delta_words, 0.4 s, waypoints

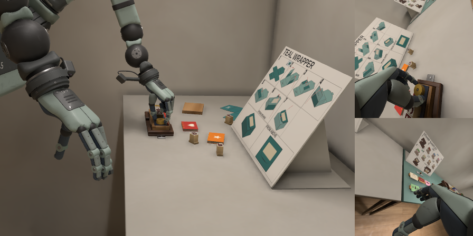R -137 286 630, 0 100 0, 86 0 -52, 81, tips 13 -10 103, 18 89 104, 3 90 105, -11 90 102. L -32 415 1247, 0 100 0, -88 0 48, 16, tips 10 -19 105, 15 -58 105, 5 -37 59, -8 -35 53. Base. Camera 461, 1 31 95, 100 -4 0

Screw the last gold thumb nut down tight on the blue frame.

R right 0 ccw 1 L up 1 tipaway 0 close 16t501484496i500518495m500500499r500500499 B500500500
